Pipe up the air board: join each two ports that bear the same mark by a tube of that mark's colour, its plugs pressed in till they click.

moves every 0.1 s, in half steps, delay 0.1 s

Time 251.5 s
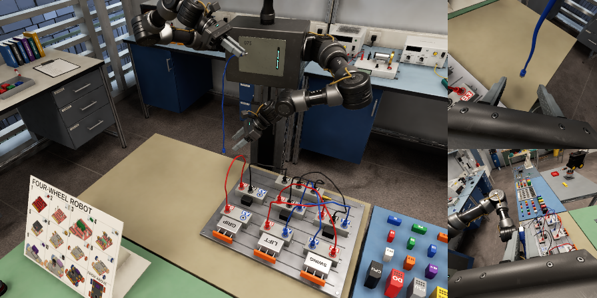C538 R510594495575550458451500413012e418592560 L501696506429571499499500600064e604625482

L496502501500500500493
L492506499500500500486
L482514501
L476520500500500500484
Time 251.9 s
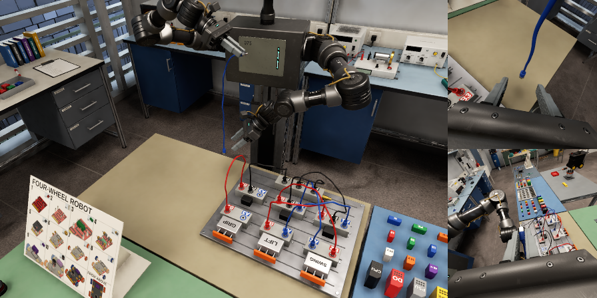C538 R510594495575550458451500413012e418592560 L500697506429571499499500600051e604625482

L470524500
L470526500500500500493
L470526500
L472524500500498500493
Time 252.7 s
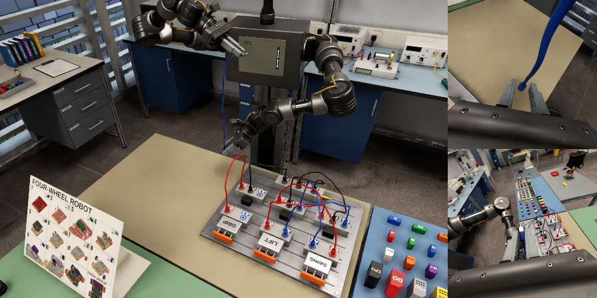C538 R510594495575550458451500413012e418592560 L490706506429571499499500600028e593633483

L500500500
L500500500500500500496
hold
hold
hold
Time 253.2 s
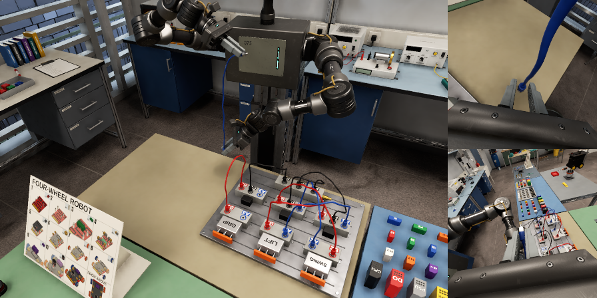C538 R510594495575550458451500413012e418592560 L490706506429571499499500600024e593633483

L500500500500500500476
hold
hold
hold
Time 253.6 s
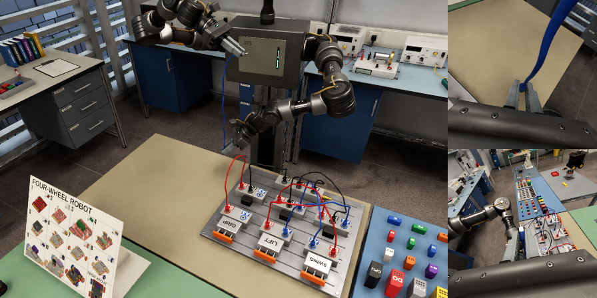C538 R510594495575550458451500413012e418592560 L490706506429571499499500600013e593633483

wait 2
L500496502
R500500500498500502500 L500492502
R500500502493498507500 L500480500
R500500502484494513500 L500466498e498464498
R500500502475490522500 L499442496
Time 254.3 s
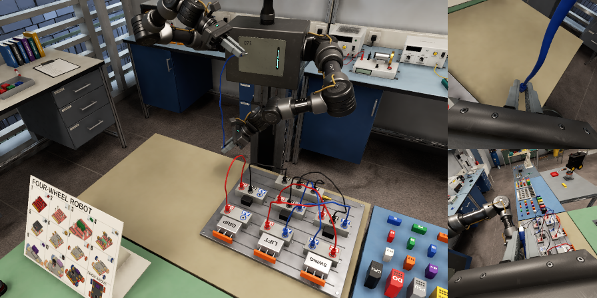C538 R510594495574551457452496412012e418592561 L490704506429571499499500600013e593632483

R501500504466486531500 L499420490
R501506504458482543500 L502400471
R503514504451480550500e515454516 L505390453
R502538500450476556500e512464514 L511390428
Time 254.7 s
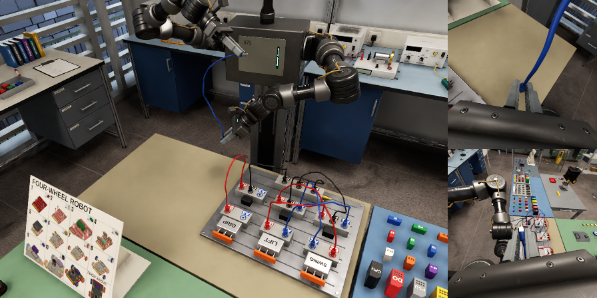C538 R510595496567556451466465413012e419586562 L489687503429571499499500600013e594620482

R500560498452474560500 L517396409
R496588488455472561500 L524408391
R495612479457470563500 L527420381
R496628462461470562500 L532436374498500502500e533470507
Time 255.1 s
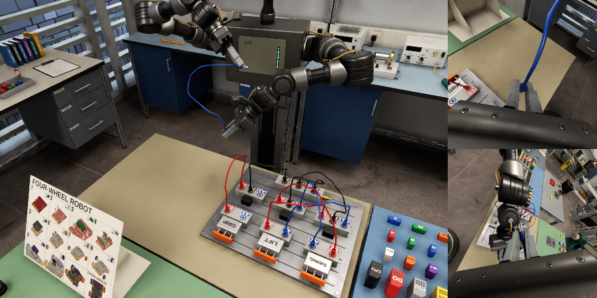C538 R510608495552563442502432427012e422581563 L493668485429571499499500600013e602606484

R498634448463468564500 L533446368498500502500e523474507
R508630432465468566500 L536460365
R521626422468466570500 L538472361500500502500
R534620416472466569500e593526429 L540498361
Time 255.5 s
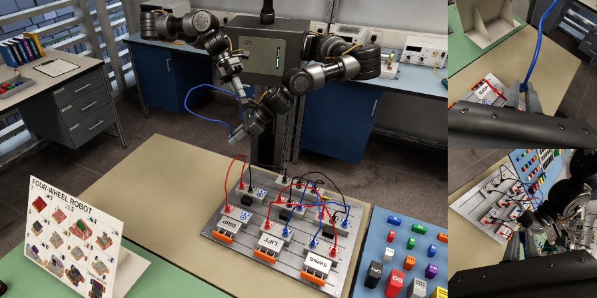C538 R510634484537568436547427450012e427587555 L499658459429570499499500600013e607601485

R542614417474466571500 L537526367
R545616420476466570500 L531564384
R546620428480464572500 L522594406498498502500
R539628439486466567500 L511624440
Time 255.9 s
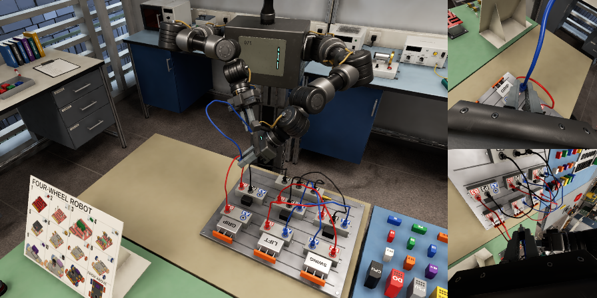C538 R518657468519570432585453476012e447593541 L506665435428570500500500600013e601606484

R535630450489470562500e613554459 L503638465
R527638462492474552500e598566467 L496642488
R518638471494480541500e581576476 L494634499
R509634482496488527500e556590482 L495616505
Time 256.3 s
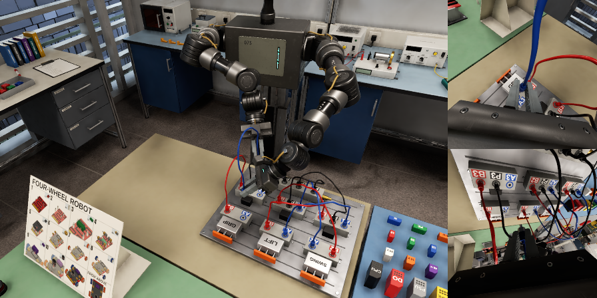C538 R524683459505571430599490497012e468604532 L507691428428569499499500600013e593623482

R506624489498494514500e528604488 L495596505498500502500
R503602495e507596493 L497570505
R502580498e491588497 L499550504
R500550500e492556501 L498524502
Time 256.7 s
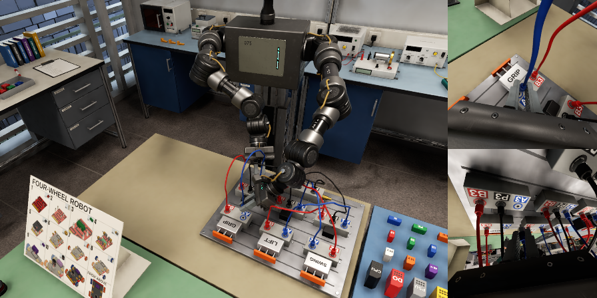C538 R525705456501570429600500501012e476622529 L506708429427568499499500600013e589637484

R498530502500500500500e494532501 L500512502
hold
hold
hold
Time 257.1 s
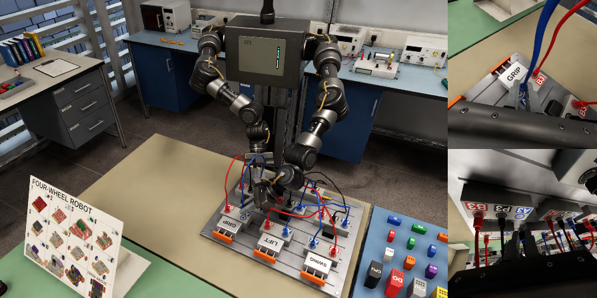C538 R525711457501570429600500501012e475630529 L506711429427568499499501600013e588639484

hold
hold
hold
R500498500
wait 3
R500508500 L502508500
R502516500 L502516500
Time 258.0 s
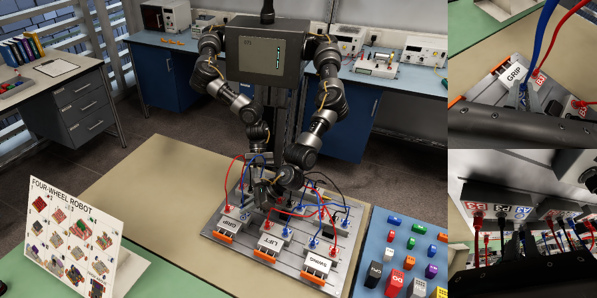C538 R525711456501570429600500501012e475630529 L506711429427568499499501600013e588639484

R502522500 L502522500
R500520498 L500520500
R500516500 L500518502
R500514500 L500514502
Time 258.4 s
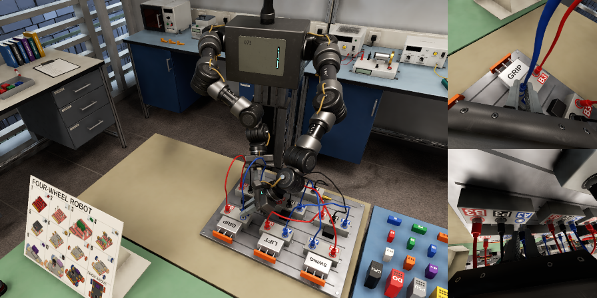C538 R525714456501571429600500501012e476632530 L506714428427568499499501600013e587642485

R500514502 L500514500
R500518500e496522503 L500518500
R500524500502498500500e492526503 L500526498502500498500
R498532498506498499500e497534505 L500538498501500494500
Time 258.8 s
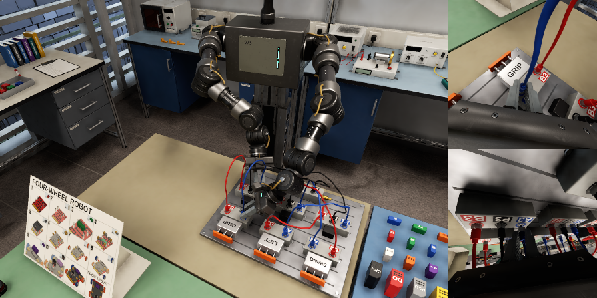C538 R525716456500570428600500501012e476635530 L506716429427568499499501600013e585644486

R495538497510500499500 L499550496502500490500
R495544497512500500500 L499556494502500490500
R495542497 L501556492
L501550494
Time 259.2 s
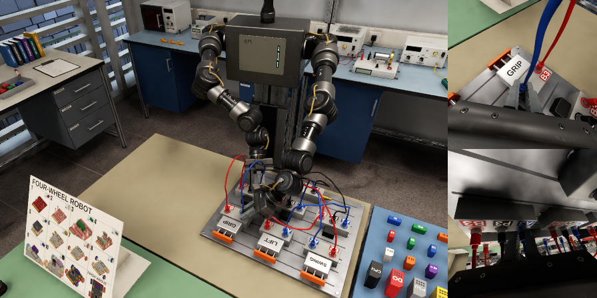C538 R525718456501570429600500501012e475639530 L506718429428570499500501600013e579647488

hold
hold
R498526498508498501500 L501534496501498496500
R498516498506498501500 L501518496502498500500
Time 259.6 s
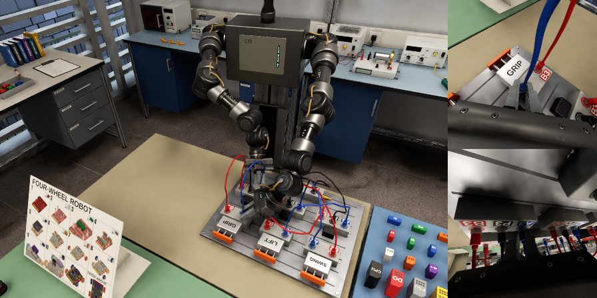C538 R525718456501570428600500501012e475639530 L506718429428570499500501600013e578648488

R500504500504498501500 L500506498502498502500
R500496500502500500500 L500496500
R500494500500500500500 L500494500500498502500
R500492500
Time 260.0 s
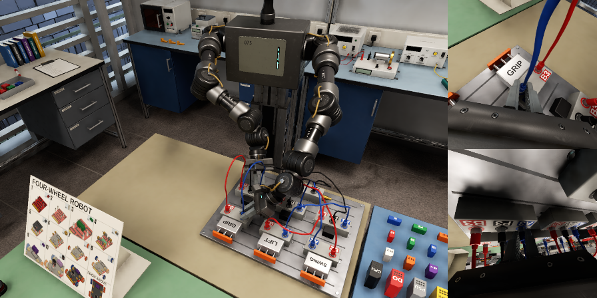C538 R525718456501570429600500501012e474638530 L506718429428569499499500600013e584645486

L500492500
hold
hold
hold
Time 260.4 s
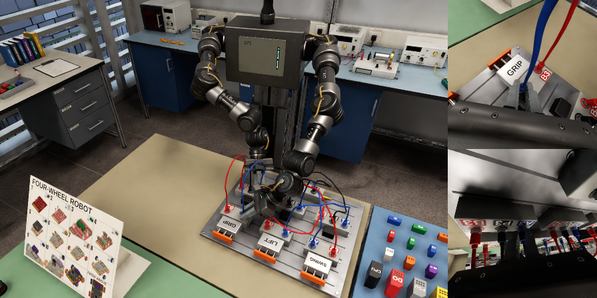C538 R525718456501571430600500501012e474638530 L506718429428569499499500600013e585645486

R500494502498500500512 L500494500498500502511
L500496500
hold
R500502502
hold
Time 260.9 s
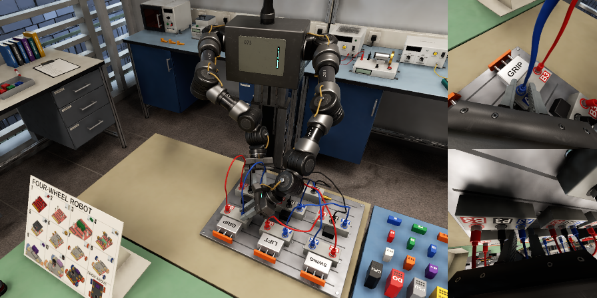C538 R525717456501570429600500501024e474637530 L506717429427568499499501600024e585645486

hold
R500502500
hold
hold
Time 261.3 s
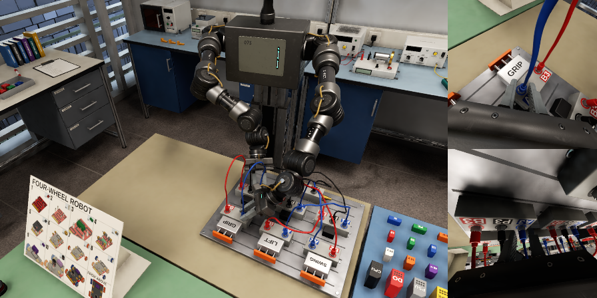C538 R525717456501570429600500501024e474637530 L506718428427568499499501600024e585645486

hold
L500502500
R500502500 L500502500
L500502500
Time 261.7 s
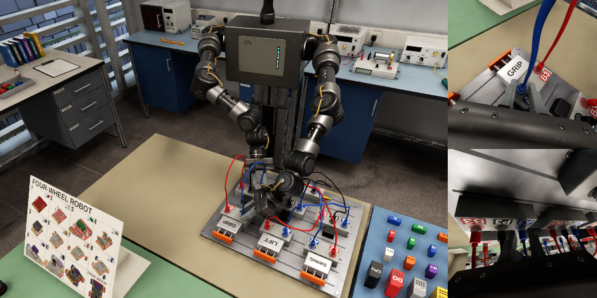C538 R525718456501570429600500501024e474637530 L506718429427568499499501600024e585645486

hold
hold
hold
R501494506 L506494501
R502486514 L516482500
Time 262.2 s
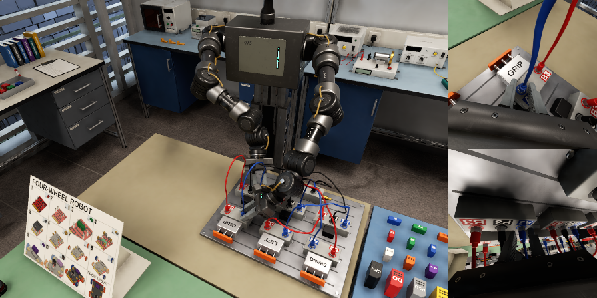C538 R525718456501570429600500501024e474638530 L506718429427568499499501600024e585645486

R503464534 L533452493
R506442556500496500500 L547422489
R514414569500488500500 L548390483
R521394570500480500500 L540374482
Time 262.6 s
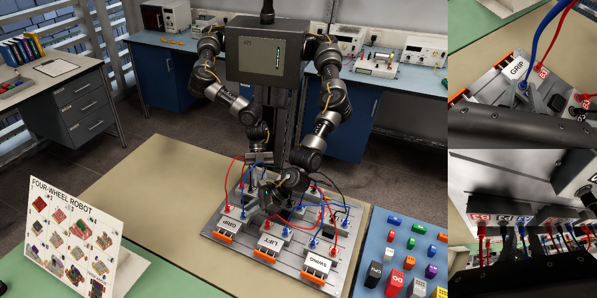C538 R526712462502570429600500502024e471633530 L512711427427568499499501600024e593638483

R513378561502476502500e461404508 L534364481
R497374549502474502500 L538366484
R471378547502472500500 L553372488
R445392553500470500500 L568384492
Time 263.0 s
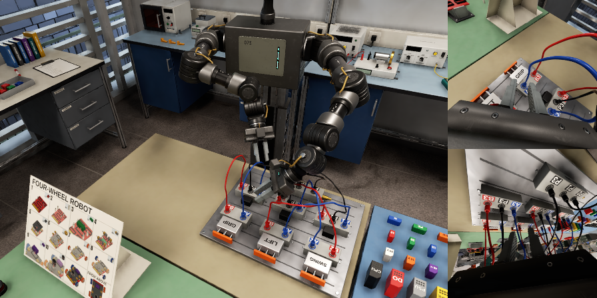C538 R528690474512571430599500517024e463617531 L519685424427568498499501600024e602622482

R419420565500472500500 L588404495
R404454575500474500500 L599430501
R406490575500480500500 L592460504
R421512564500488500500e395516558 L569482504
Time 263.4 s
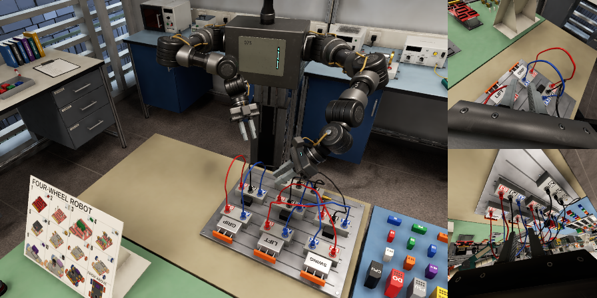C538 R515674486525570433594500535024e439606540 L535666422427568498499501600024e616609484

R448520544500494500500e433514540 L538494500
R469512525
hold
R497502505
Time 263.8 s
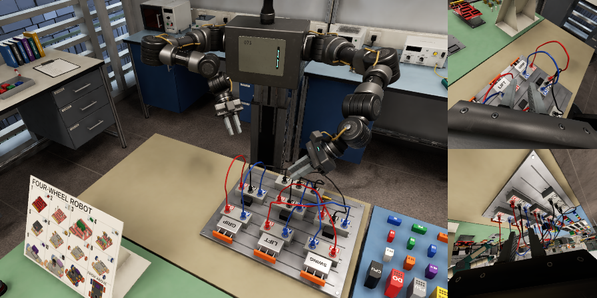C538 R504675495528570434592500540024e424608549 L545663423427568499499501600024e623606486

hold
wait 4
L500498502
hold
hold
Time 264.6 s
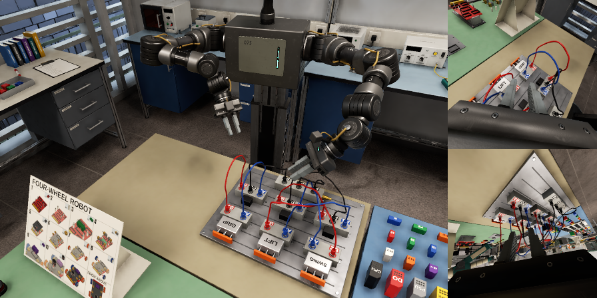C538 R503676496528570435592500540024e424608549 L545663423427568499499500600024e622606486

hold
hold
L498500500
hold
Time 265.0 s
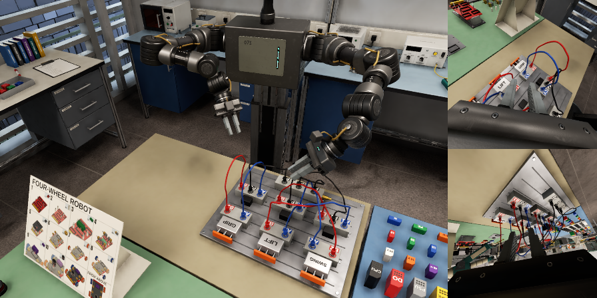C538 R503676496528570435592500540024e424608549 L545663423427568499499501600024e623606486

hold
hold
hold
hold
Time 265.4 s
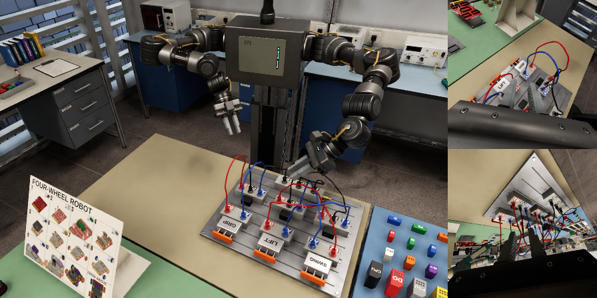C538 R503676496528570435592500540024e424608549 L544663423427568499499501600024e623606486

done
